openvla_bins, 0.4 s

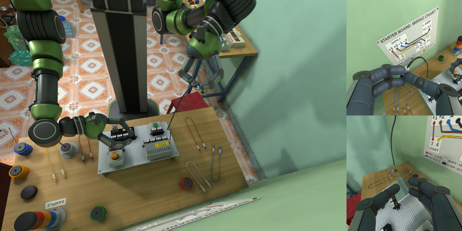R -161 77 577, 87 38 32, -17 84 -52, 16, tips 0 -17 145, 12 16 146, -12 16 146. L 70 -67 423, -9 100 0, -94 -8 34, 0, tips 0 8 130, 12 -8 132, -12 -5 130. Base. Camera 801, 13 -50 -86

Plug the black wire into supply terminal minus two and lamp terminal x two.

128 128 128 128 128 128 32 128 128 128 128 128 128 128 128 128 115 155 101 109 141 146 0 128 128 128 128 128 128 128 128 128 128 128 128
